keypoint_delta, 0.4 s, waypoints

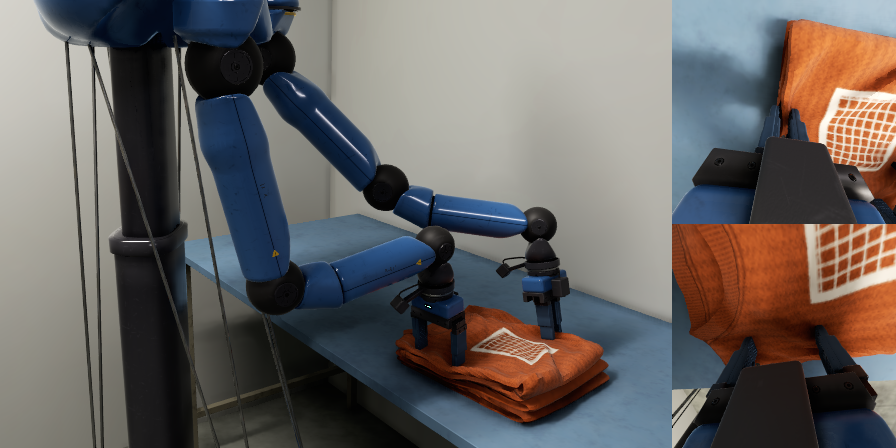R 211 587 1230, 11 99 9, 66 0 -75, 85. L 451 575 1299, 16 97 -18, -75 0 -66, 15. Base. Camera 1435, 0 26 97, 100 -1 0

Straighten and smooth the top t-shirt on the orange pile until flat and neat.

R500501500500499499500500500 L508500507490500491509500508 B500500500
